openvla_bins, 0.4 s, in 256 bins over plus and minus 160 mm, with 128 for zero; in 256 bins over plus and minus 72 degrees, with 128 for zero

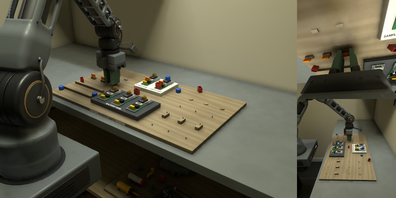R -131 -70 1059, 2 90 43, 77 26 -58, 18. Base. Camera 426, -2 -90 -43

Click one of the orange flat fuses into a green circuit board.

132 105 106 128 128 128 1 128 128 128
